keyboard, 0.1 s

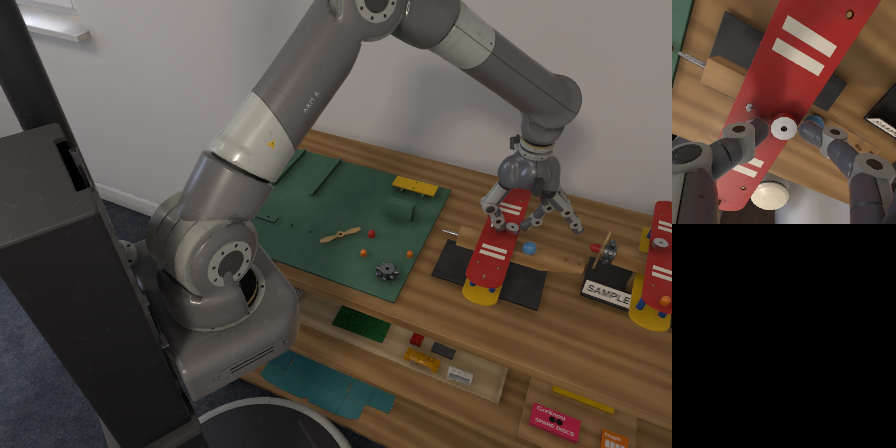R 359 704 774, 0 100 0, 100 0 -1, 29, tips 0 -27 175, 30 118 162, 0 25 178, -30 120 161. Base. Camera 1636, -1 67 74, 100 2 0

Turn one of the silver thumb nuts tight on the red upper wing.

> q11 index 0 1 -1
